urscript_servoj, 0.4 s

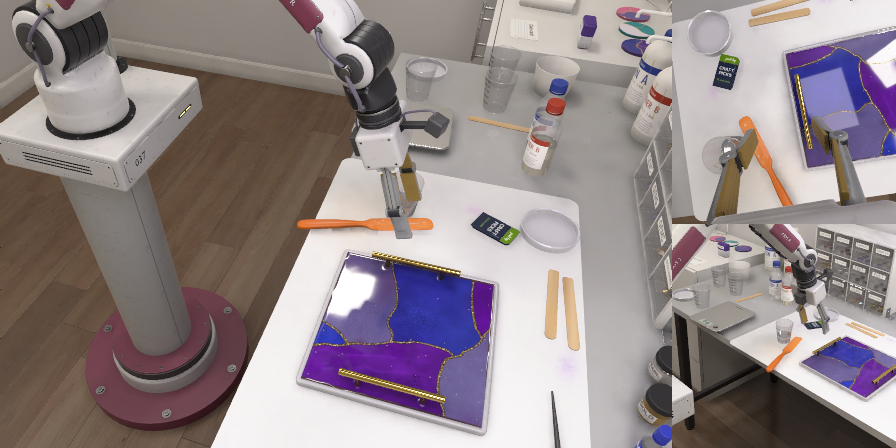R joints 7 40 92 6 29 -13, 667 -65 114, 33 1 -94, 3 -100 0, 84. Camera 737 -727 721, -20 69 -70, 96 30 2
servoj([0.1214, 0.7026, 1.6008, 0.1000, 0.5052, -0.2326])
rq_move(107)

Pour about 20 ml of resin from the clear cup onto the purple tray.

servoj([-0.0346, 0.5866, 1.8044, 0.0344, 0.3951, -0.0684])
